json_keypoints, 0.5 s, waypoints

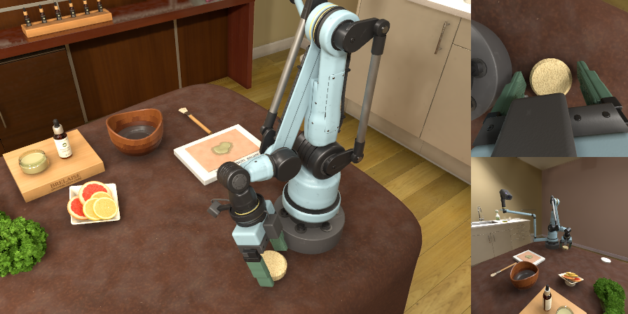R 82 120 24, -38 14 -92, 34 94 0, 83. Camera 147 644 702, 2 -79 -62, -100 -3 1
{"arm": {"points": [127.6, 103.5, 134.2, 64.8, 71.8, 24.3, 100.0, 168.6, 24.5]}}

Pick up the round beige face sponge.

{"arm": {"points": [127.3, 103.4, 134.1, 70.3, 87.6, 24.1, 93.9, 152.5, 24.2]}}
